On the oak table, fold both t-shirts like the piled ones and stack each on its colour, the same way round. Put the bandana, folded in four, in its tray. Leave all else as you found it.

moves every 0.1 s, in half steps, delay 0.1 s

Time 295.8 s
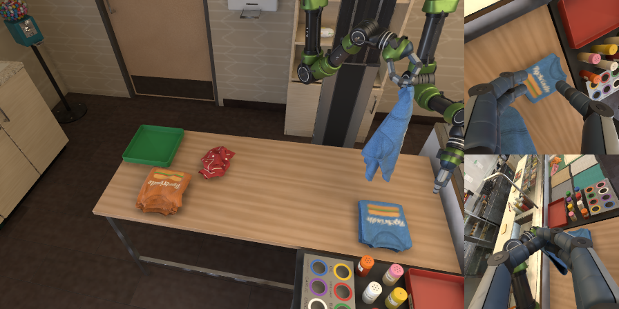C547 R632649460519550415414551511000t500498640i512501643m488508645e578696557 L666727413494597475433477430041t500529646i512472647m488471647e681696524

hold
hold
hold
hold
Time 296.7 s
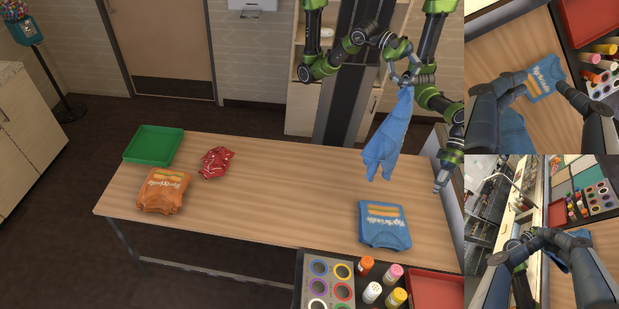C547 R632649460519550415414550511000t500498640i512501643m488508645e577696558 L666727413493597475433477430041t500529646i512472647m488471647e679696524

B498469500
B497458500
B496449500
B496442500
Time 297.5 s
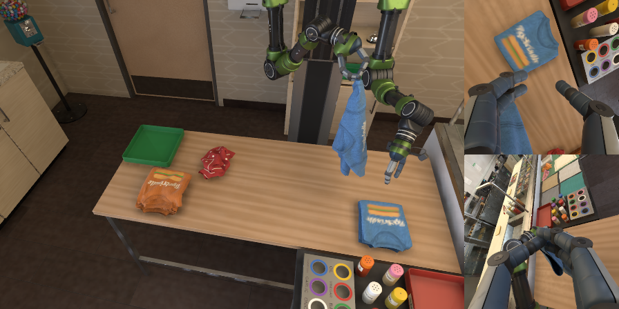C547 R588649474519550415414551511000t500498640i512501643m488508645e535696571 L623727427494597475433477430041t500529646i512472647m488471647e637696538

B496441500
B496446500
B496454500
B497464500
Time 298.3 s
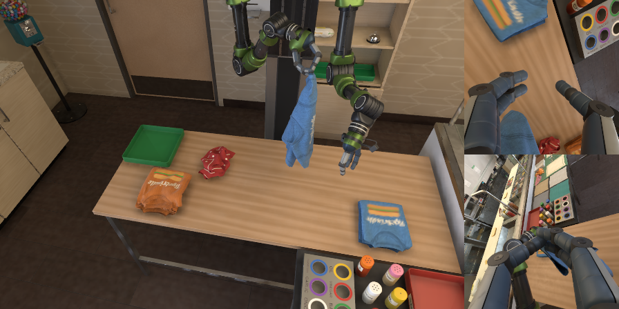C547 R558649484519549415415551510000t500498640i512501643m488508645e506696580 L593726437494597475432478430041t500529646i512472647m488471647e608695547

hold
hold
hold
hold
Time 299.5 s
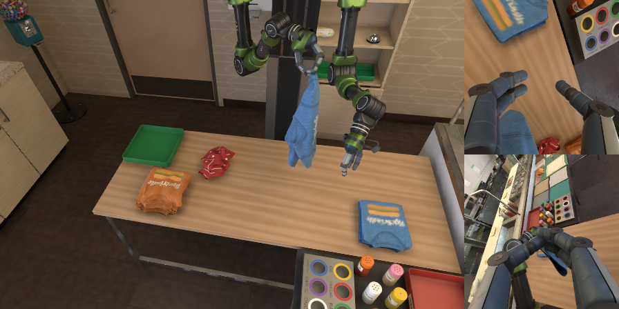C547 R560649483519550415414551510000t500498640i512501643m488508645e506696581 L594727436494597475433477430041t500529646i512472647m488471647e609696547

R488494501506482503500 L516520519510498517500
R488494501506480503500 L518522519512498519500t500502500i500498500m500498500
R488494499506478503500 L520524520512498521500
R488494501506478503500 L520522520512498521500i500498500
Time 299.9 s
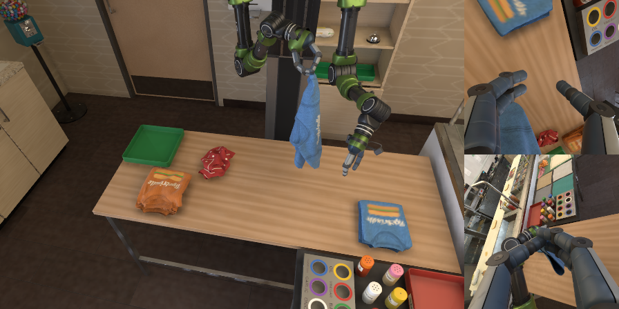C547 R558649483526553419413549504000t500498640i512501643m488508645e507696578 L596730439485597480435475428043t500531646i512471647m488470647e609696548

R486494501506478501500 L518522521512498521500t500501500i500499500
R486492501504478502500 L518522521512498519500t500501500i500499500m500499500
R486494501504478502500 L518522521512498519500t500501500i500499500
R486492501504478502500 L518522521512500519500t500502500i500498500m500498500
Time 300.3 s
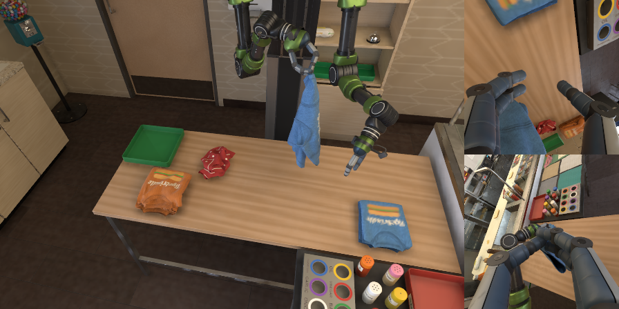C547 R557648483535555424412548495000t500498640i512501643m488507645e506695573 L599733442475596486439473426045t500532646i512469647m488469647e611696548

R488494501504478502500 L518522521512498519500
R488494499502478500500 L518522521514500519500t500502500i500498500m500498500
R488494499502478500500 L518522521514498521500
R486494501502478500500 L518522521512498521500m500498500
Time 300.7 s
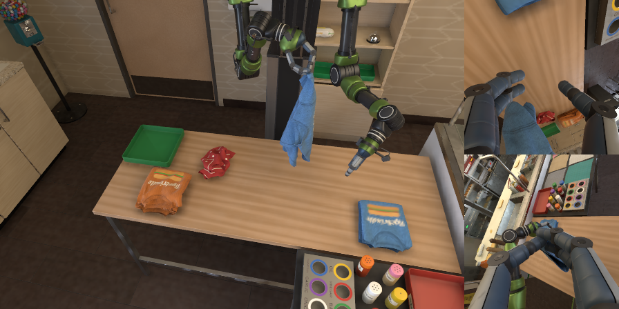C547 R555647482544557431414548484000t500498640i512501643m488507645e505694567 L602738445463593494443472423049t500534646i512467647m488467647e612695546

R486494501502478500500 L518524521512498521500t500501500i500499500
R486494501500478500500 L518522521512498519500t500502500i500498500
R486496501500476498500 L518522521514500519500
R486494501500476498500 L518524521514500519500m500498500
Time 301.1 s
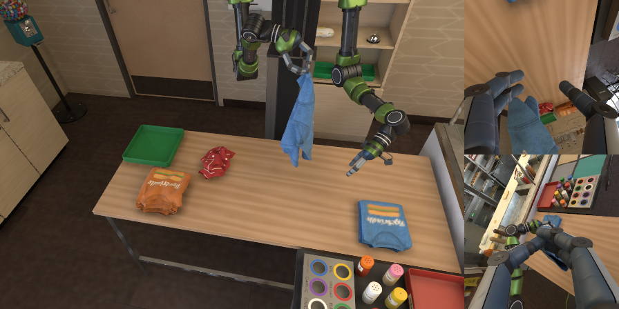C547 R553647482552557437416548474000t500498640i512501643m488507645e504693563 L605741448453588499447471421052t500535646i512466647m488466647e614695545

R486494501498478498500 L518524521514500519500
R486494501498478498500 L518524519514498519500t500501500i500498500
R488494501498478496500 L518522521514498519500
R486494499498478496500 L518522521512498519500t500502500m500498500
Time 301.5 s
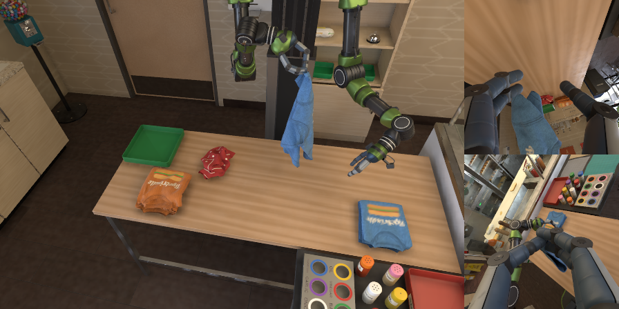C547 R552646482560556443421549463000t500498640i512501643m488507645e502692559 L608745451444583506450472418054t500536646i512465647m488465647e616694543

R486496499498478496500 L518524521512500519500
R486496499496478496500 L518524521514500519500t500502500i500498500
R488494501495478494500 L516524521514500519500
R488494501495478494500 L518524521514500519500t500502500m500498500
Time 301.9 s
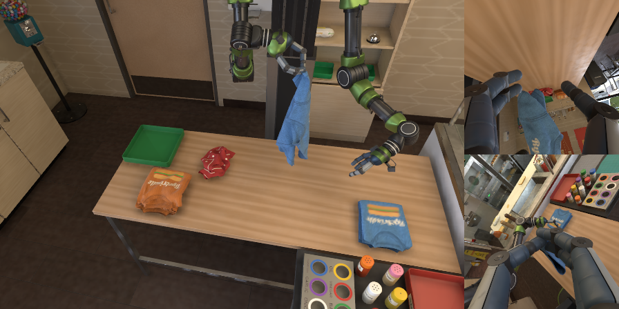C547 R550645481568553450427550453000t500498640i512501643m488507645e500691556 L610749454436576511453473416058t500538645i512463647m488463647e619693540

R488494501495478494500 L518522519514500519500t500501500
R486494501493480495500 L516522521514500517500m500499500
L511514515509500513500
R494498503498492496500
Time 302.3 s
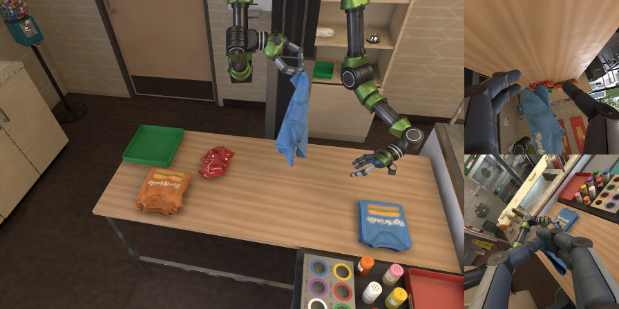C547 R549645481574550456433550445000t500498640i512501643m488507645e499690554 L613753456429569516456474414059t500539645i512463647m488462647e622692537

hold
hold
hold
hold
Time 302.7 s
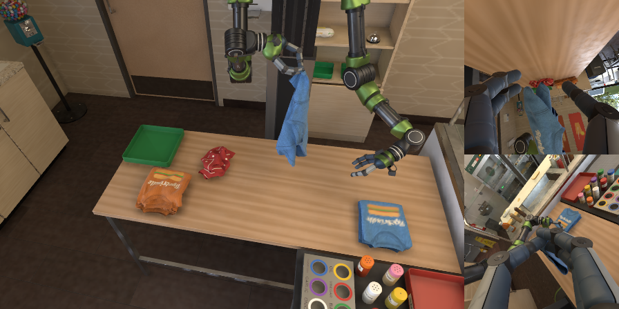C547 R548645481576549457435551443000t500498640i512501643m488507645e499690553 L613753457427567517456474414059t500539645i512463647m488462647e623691535

hold
hold
hold
hold
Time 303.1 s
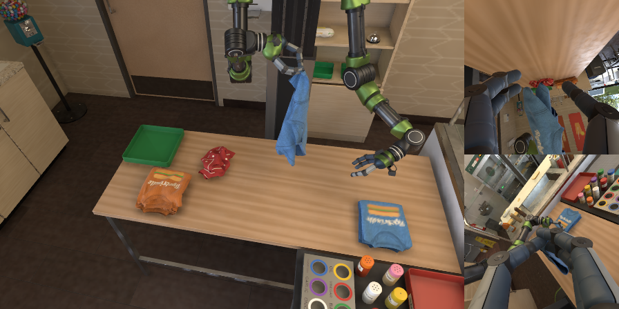C547 R548645481576549457435551443000t500498640i512501643m488507645e499690553 L613753457428567517456474414059t500539645i512463647m488462647e623691535

hold
hold
hold
hold
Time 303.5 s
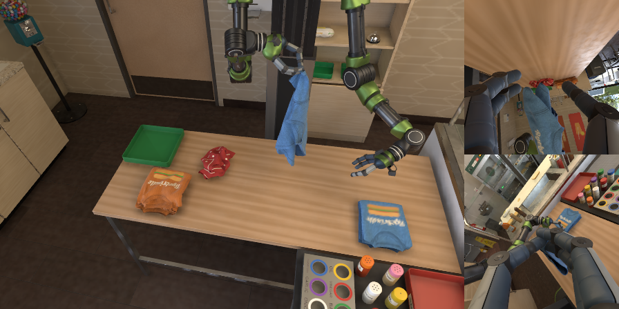C547 R548645481576549457435551443000t500498640i512501643m488507645e499690553 L613753457428567517456474414059t500539645i512463647m488462647e623691535

hold
hold
hold
hold
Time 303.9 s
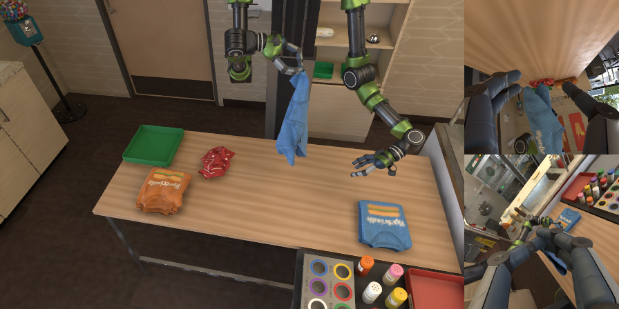C547 R548645481576549457435551443000t500498640i512501643m488507645e499690553 L613753457428567517456474414059t500539645i512463647m488462647e623691535

hold
hold
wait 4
R496518504 L491502509493504495500t500499500i500501500m500501500
R496536504 L481506516489508491500i500501500
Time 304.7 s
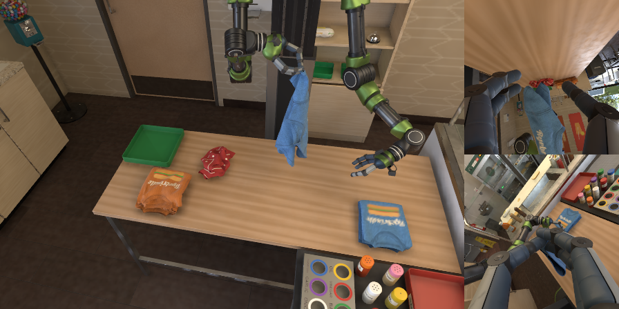C547 R548645481576549457435551443000t500498640i512501643m488507645e499690553 L613753457428567517456474414059t500539645i512463647m488462647e623691535

R496552504 L474510520485512487500t500495500i500504500m500504500
R496558504 L470510523483514485500t500497500i500503500m500503500
R494558505 L470510523483514485500t500493499i500506499m500506499
R494558505 L470510523483514485500t500499500i500502500m500502500
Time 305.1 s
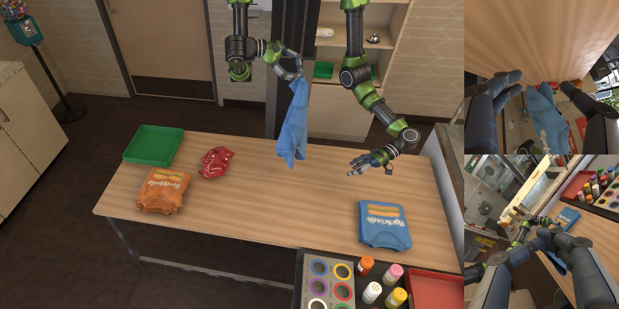C547 R548653481576549457435551443000t500498640i512501643m488507645e499692560 L610755460433573515449471419053t500535645i512466647m488465647e619693540

R494556505 L472510523483516485500t500496500i500503500m500503500
R494556503 L472512523483516485500t500500501i500500501m500501500
R494554505 L472512523483516485500
R494550505 L470512523485516485500t500499500i500501500
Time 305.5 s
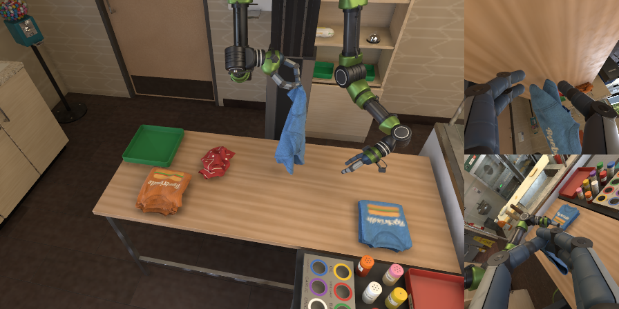C547 R548661481576549457435551443000t500498640i512501643m488507645e499694565 L606757462440579514441468426047t500532645i512468646m488468647e617695544

R492548505 L470510523485516485500t500499500m500501500
R492546505 L470510523485518485500i500501500m500501500
R490544505 L472510523485518485500t500495499i500503500m500503500
R488542505 L472510523487518485500t500498500m500503500
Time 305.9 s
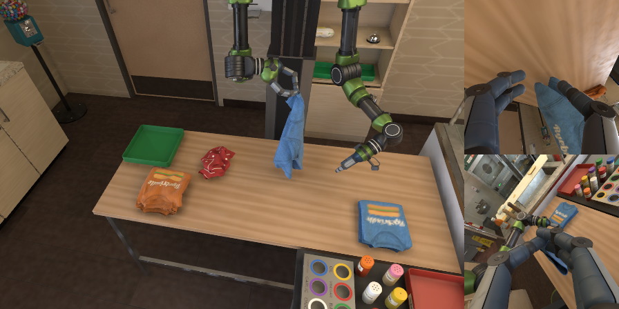C547 R547669482576549457435551443000t500498640i512501643m488507645e499695569 L602759466448584512432467434046t500532646i512469647m488469646e614696549

R484540505500502502500 L472512523487518485500t500494498i500505499m500505499
R481542508 L470512523487518485500t500499500i500503500m500503500
R477540508500504502500 L470512523486518483500t500496499i500503499m500503499
R473540508500504500500 L470510523486518483500t500500501i500501501m500501501
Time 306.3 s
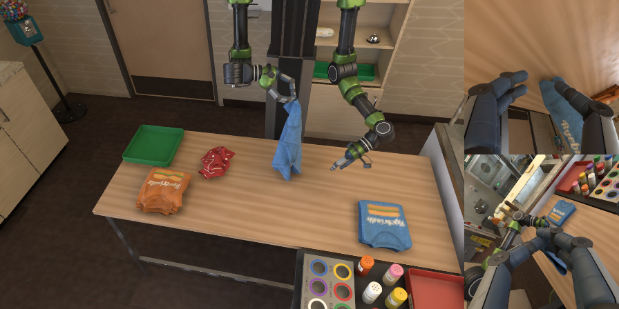C547 R544676482575550457434550444000t500498640i512501643m488507645e499696574 L597761469457590510423469445037t500527645i512473646m488473646e611696555

R471538509500506500500 L472510523488518483500t500496500i500503500m500503500
R467538509500506500500 L472510523489518485500t500500501i500502501m500502501
R463536509500506500500 L472512523489520485500t500495499i500504499m500504499
R459534510500508500500 L472512523489520485500t500501500i500501500m500499500
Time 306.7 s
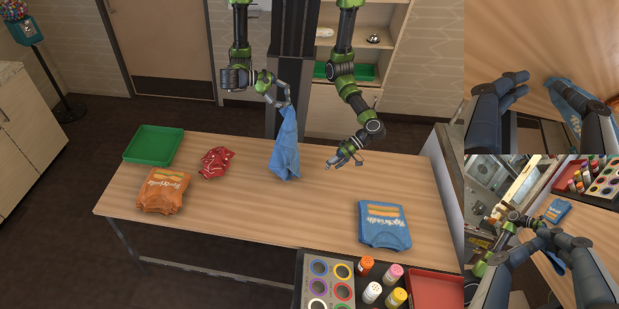C547 R540682483574550455433551445000t500498640i512501643m488507645e499696577 L593763472465594508416473454032t500525645i512475647m488475646e609697558

R455532510500508500500 L472512523491520485500t500500501m500501500
R455532512500508500500 L470512523491520485500m500499500
R451532512500508500500 L472512523490520483500t500496499i500503499m500503499
R449530513500510502500 L470512523490520483500t500498500i500503500m500503500
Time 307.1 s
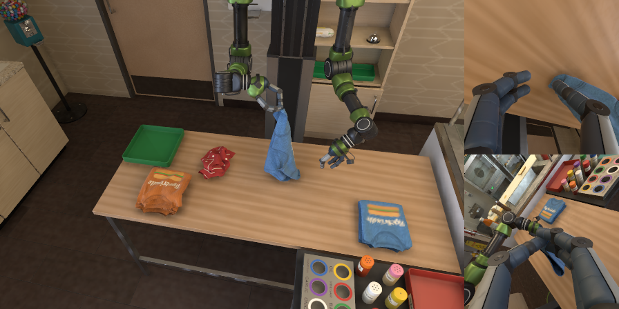C547 R533687484572549452431551448000t500498640i512501643m488507645e499697582 L589765475474596506409478465031t500525646i512476647m488476646e608697562

R447528513500510502500 L472512523492520483500t500495499i500503500
R449526513500510500500 L474510520493518485500t500490497i500507499m500507499
R463518509 L481508516495514488500t500501500i500500501m500501500
L489504511i500499501
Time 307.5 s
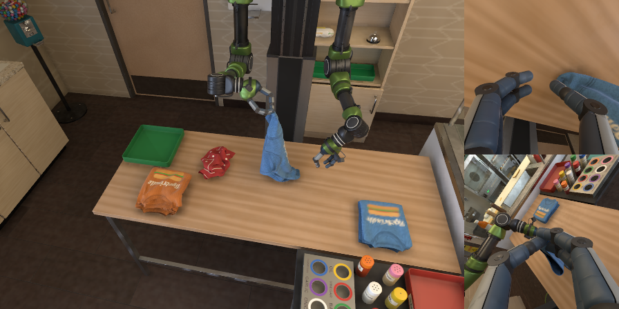C547 R525692486570550448428551452000t500498640i512501643m488507645e500697585 L585767478484599504404485476021t500518644i512480646m488480646e608697565

hold
Lt500502501i500499500
hold
hold
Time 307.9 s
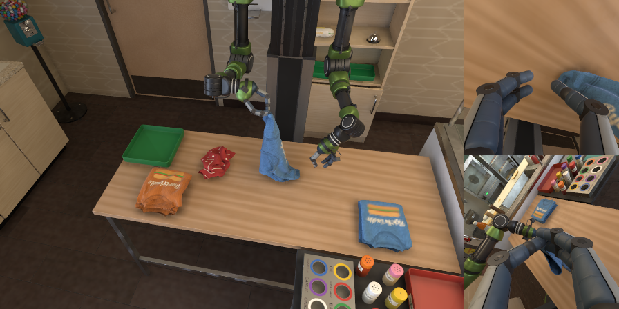C547 R522694486569549447428551453000t500498640i512501643m488507645e500697586 L583768479487599503403488479025t500522645i512480647m488480646e608697566

hold
hold
R502498502 L502500502
hold
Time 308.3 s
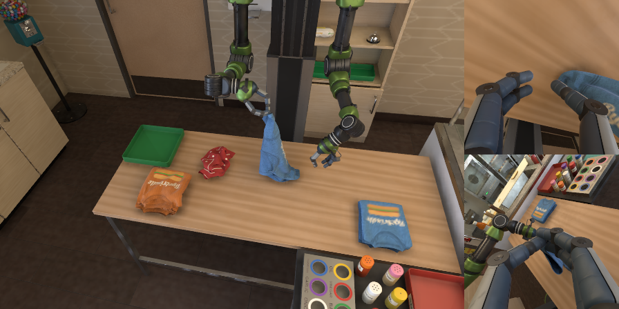C547 R522694486569549447428551453000t500498640i512501643m488507645e500697586 L583768479487599503403488479025t500522646i512479647m488480646e608697566

hold
hold
hold
L483506512498510498500
L466512523495522494500
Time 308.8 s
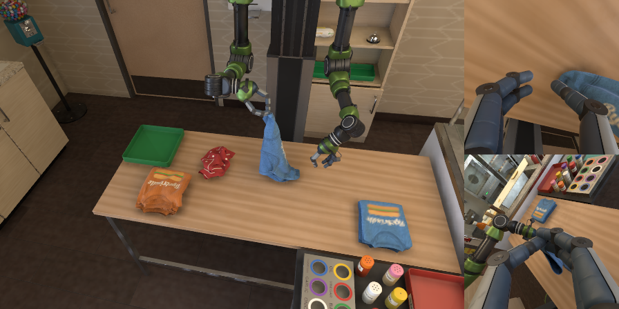C547 R523694486569550447428551453000t500498640i512501643m488507645e500697586 L583768479487599503403488479025t500522646i512479647m488480646e608697566

L452520530495530492500
L449524533495532492500
L450528530495530492500
L452528530495528492500t500499500i500501500
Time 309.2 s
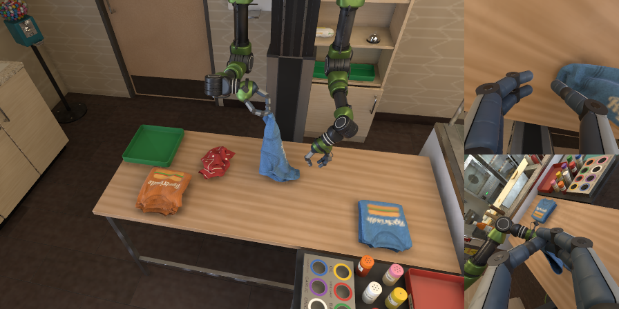C547 R523694486569549447428551453000t500498640i512501643m488507645e500697586 L577771483491600502401491492025t500522646i512479647m488480646e609697567

L454530528495526492500
L456530528497524492500
L460532524497522492500
L462532521497520494500
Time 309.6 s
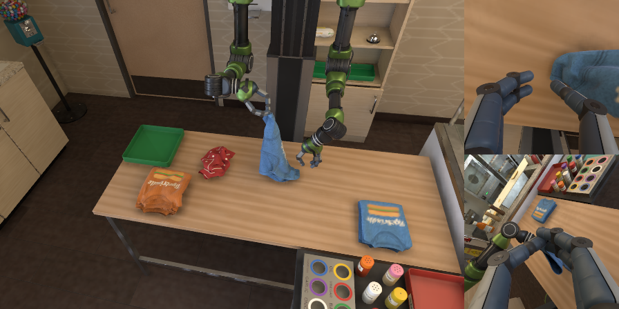C547 R523694486569550447428551453000t500498640i512501643m488507645e500697586 L570776487496600501400496507024t500521646i512480647m488480646e609697566

L466536519497516494500
L467536517497514494500
L469540515497512494500
L471542515500510496500
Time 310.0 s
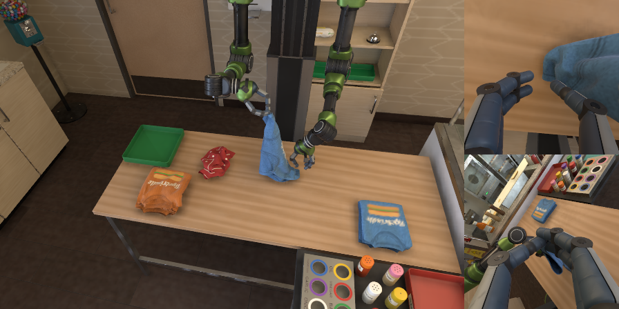C547 R523694486569549447428551453000t500498640i512501643m488507645e500697586 L564781490500600500401500517024t500521646i512480647m488480646e609697564

L475542512500508496500
L481540510
L489534507
L494528505
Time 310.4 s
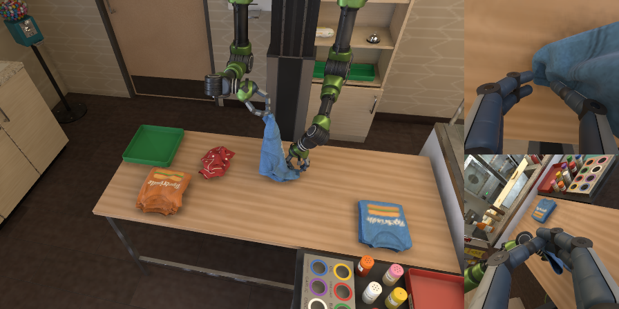C547 R523694486569550447428551453000t500498640i512501643m488507645e500697586 L560789492502600500402503522024t500521646i512480647m488480646e607697560

L498522502
L500518502
hold
hold
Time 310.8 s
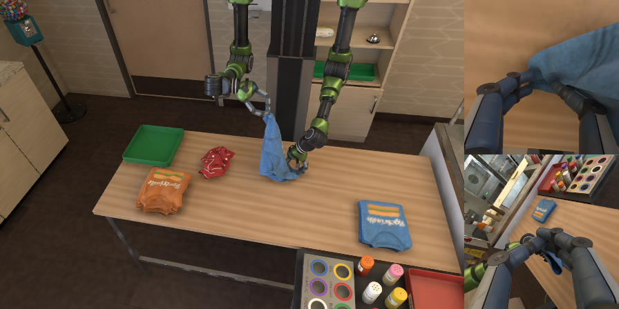C547 R523694486569549447428551453000t500498640i512501643m488507645e500697586 L559792492502600500402502522024t500521645i512480647m488480646e606697559

hold
L502504502500500498500
hold
Lt500502501
hold
Lt500500501i500502500m500500501
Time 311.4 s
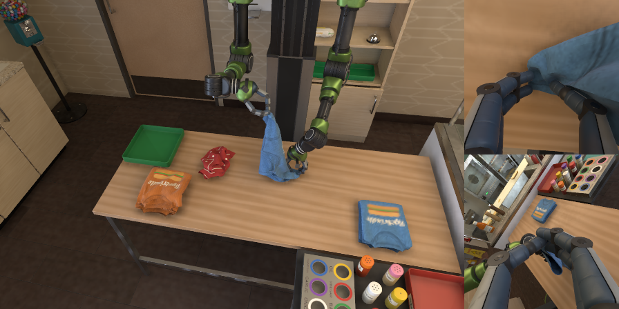C547 R523694486569549447428551453000t500498640i512501643m488507645e500697586 L559792492502600499403502522023t500521645i512480647m488480646e606697559

Lt500495499i500505499m500503500
Lt500487495i500511496m500510497
Lt500480491i500516494m500516494
Lt500486494i500512496m500512496
Lt500496499i500504499m500504499
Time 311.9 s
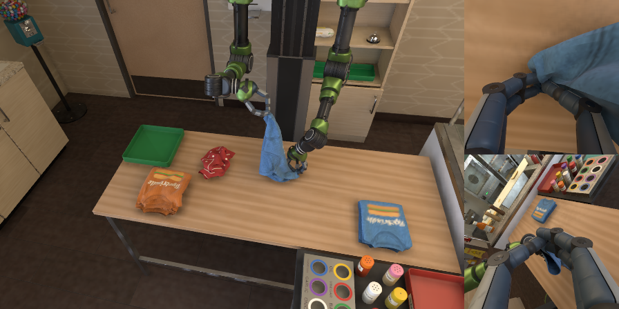C547 R523694486569549447428551453000t500498640i512501643m488507645e500697586 L560793492503600500403503522000t500506639i512492643m488491643e606697559

Lt500502503i500500501m500498502
Lt500503503m500496502
L500500502i500500501m500497502
Lt500497499i500504499m500502500
Lt500495498i500505499m500505499
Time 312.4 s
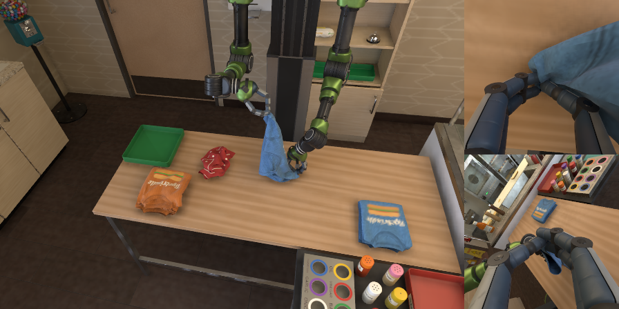C547 R523693486569549447428551453000t500498640i512501643m488507645e500697586 L560793492503600499403503522000t500507642i512492644m488490644e606697559

Lt500488494i500511496m500511496
Lt500484491i500515493m500513494
Lt500480488i500519490m500516492
Lt500480488i500519490m500516492
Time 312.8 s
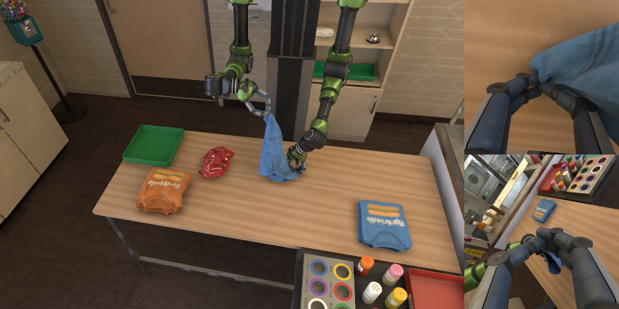C547 R523694486569549447428551453000t500498640i512501643m488507645e500697586 L559793492503600499403503522000t500504641i512493644m488494643e606697559

L500500502t500480488i500520490
hold
hold
Li500521489m500513493
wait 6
L502500502
hold
hold
hold
L506488499
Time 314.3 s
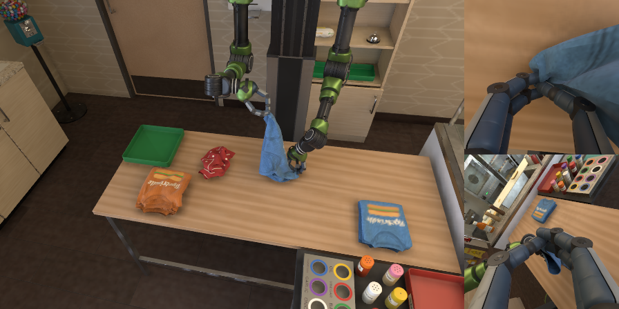C547 R523694486569549447428551453000t500498640i512501643m488507645e500697586 L560793492503600499403503522000t500501640i512493645m488498642e606697559

L510474497498498502500
R498498502498502502500 L516460497
R496498502 L520454494496498502500
R496500502498504502500 L522450494496498502500
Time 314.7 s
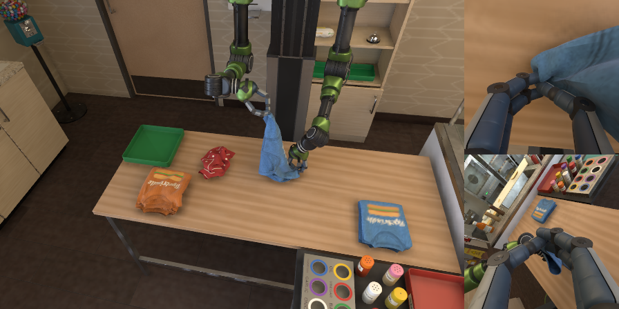C547 R522694486569550447427550453000t500498640i512501643m488507645e500697586 L561789492502600499402502521000t500501640i512493645m488498642e607697560

R494500503 L523446492494498503500
R494498503498504502500 L525444492494496505500
R492498501498504504500 L529442489494496505500
R492498501498506504500 L531438487494496505500
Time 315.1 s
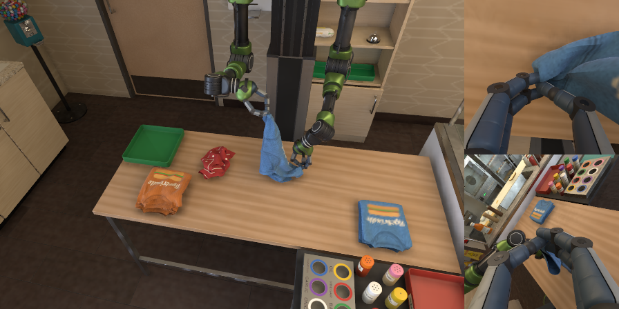C547 R521694486567550445426549454000t500498640i512501643m488507645e500697587 L565780490500600496402500520000t500501640i512493645m488498642e609697566

R490498499500508504500 L537434483492496505500
R486498497500510504500 L542430478491496507500
R484496495501512506500 L546428476489496509500
R481496494499514506500 L552424471485496509500
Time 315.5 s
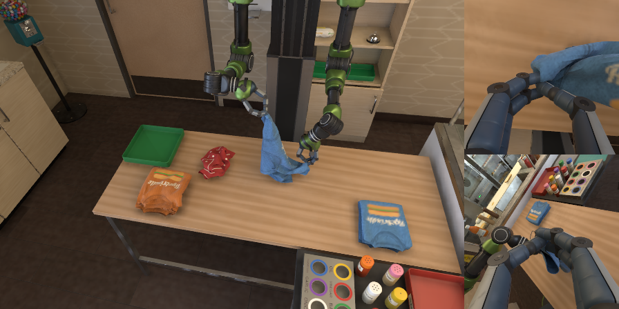C547 R519694485564551442423548457000t500498640i512501643m488507645e500697587 L570771487497600492402498518000t500501640i512493645m488498642e610697570

R479494492499518508500 L553420467483496510500
R477496492501520508500 L557418465483496510500
R477494490501522508500 L555416463483496512500
R475494490501522508500 L553416461483496512500
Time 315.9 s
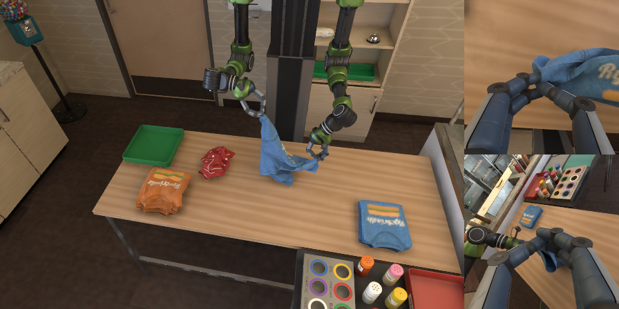C547 R515693483555554436417544466000t500498640i512501643m488507645e501697589 L580757480490598482402493516000t500501640i512493645m488498642e609696574

R475494488501522508500 L551416461481496512500
R475494488501520506500 L545416462481496512500
R475496488501520506500 L537418465481496512500
R475496488499518506500 L531418465481496510500
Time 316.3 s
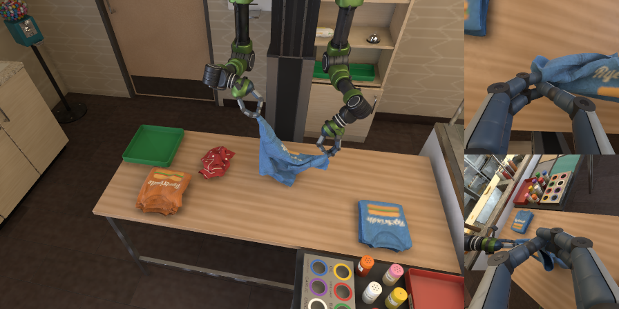C547 R511692481545556431412541476000t500498640i512501643m488507645e502697591 L587743474484595472402488515000t500501640i512493645m488498642e608696573

R477496488499518508500 L525420466481496510500
R477494488501518508500 L521420466483496510500
R479494488501518508500 L521422466483496512500
R477494488501518508500 L519420464481498512500
